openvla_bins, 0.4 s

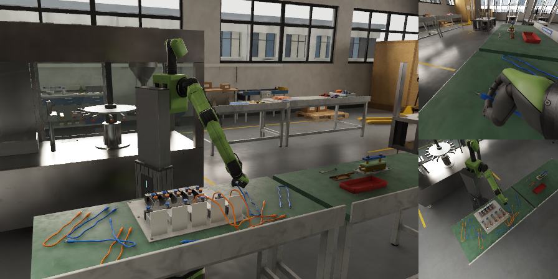R 160 274 1944, -29 73 62, 90 -1 43, 0, tips 18 37 105, 19 57 107, 7 43 64, -10 42 56. Base. Camera 1629, 1 -97 -24

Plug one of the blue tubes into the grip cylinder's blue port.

127 123 127 130 125 131 1 128 127 129 128 129 129 128 130 127 128 130 128 128 128 128
